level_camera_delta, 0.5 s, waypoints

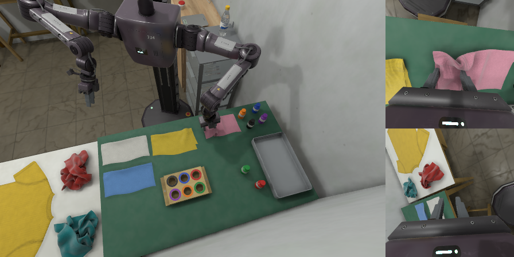R -509 835 580, -18 87 -47, 5 48 87, 28. L 131 978 520, 12 99 3, 96 -12 25, 52. Base. Camera 996, 3 89 46, 100 -3 0

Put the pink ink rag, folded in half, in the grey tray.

R500500500499501500500 L488502498 B500500500
